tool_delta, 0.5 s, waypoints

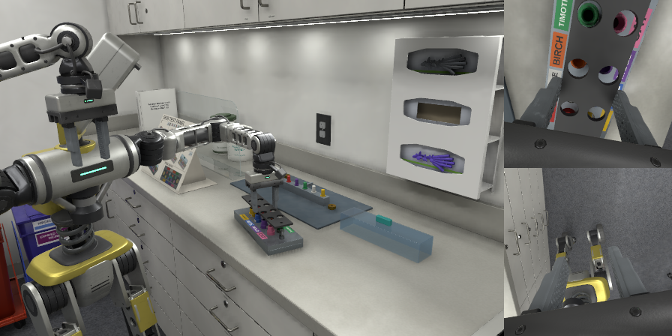R -314 204 740, 0 100 0, -63 0 -78, 47. L 22 519 1198, 0 100 0, -93 0 -38, 59. Base. Camera 610, -1 31 95, 100 4 0

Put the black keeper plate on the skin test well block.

R500500500 L500500517500500500490 B500500500
